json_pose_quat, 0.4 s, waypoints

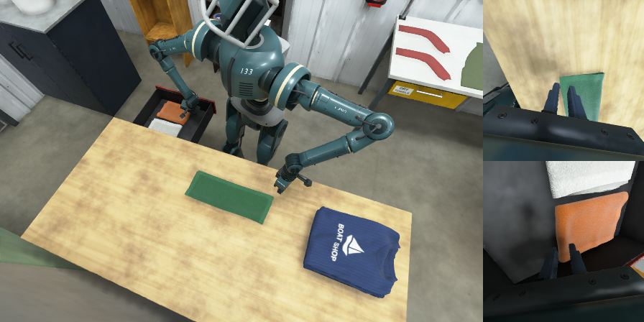R 136 -431 711, -3 -46 -89, 40 -82 41, 22. L 258 378 921, 17 0 -98, 98 0 17, 17. Base. Camera 652 517 1936, -34 -32 -88, -65 76 -3
{"right": {"position": [0.136, -0.431, 0.711], "rotation": [0.229, 0.952, 0.196, -0.061], "gripper": 0.022}, "left": {"position": [0.258, 0.378, 0.921], "rotation": [0.063, 0.706, 0.703, 0.060], "gripper": 0.017}, "base": [0.000, 0.000, 0.000]}

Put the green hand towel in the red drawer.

{"right": {"position": [0.151, -0.435, 0.787], "rotation": [0.106, 0.976, 0.180, -0.059], "gripper": 0.031}, "left": {"position": [0.258, 0.378, 0.922]}}
